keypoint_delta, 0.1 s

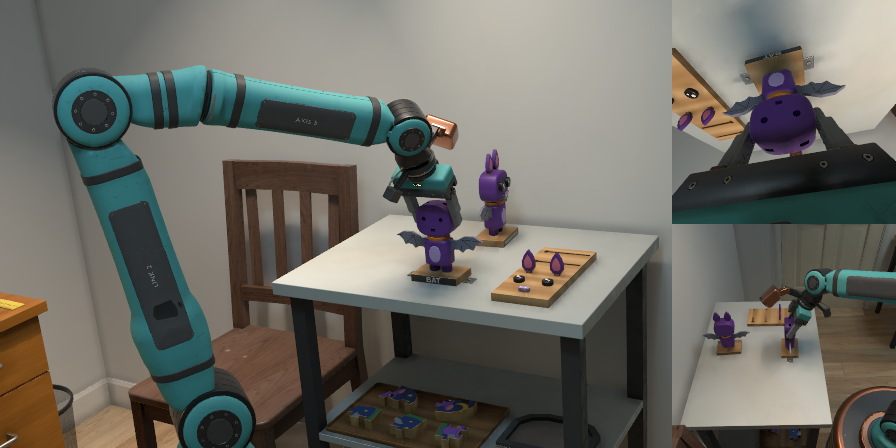R 147 516 1716, 24 89 38, -84 0 55, 75. Camera 642, -3 28 96, 99 10 0

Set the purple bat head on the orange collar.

R499500500509500495492500506
